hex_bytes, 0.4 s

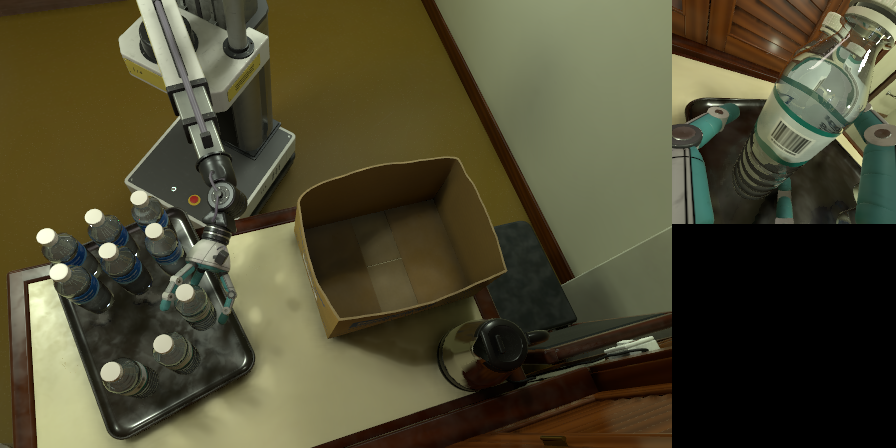R -205 1001 233, -22 21 -95, -97 3 23, 126, tips 0 -63 146, 64 37 146, -66 39 147. Camera 1090, 9 91 40, 100 -9 0

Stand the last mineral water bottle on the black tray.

8517FD7F28008008001BD80080D7FF8008008007F47FE802
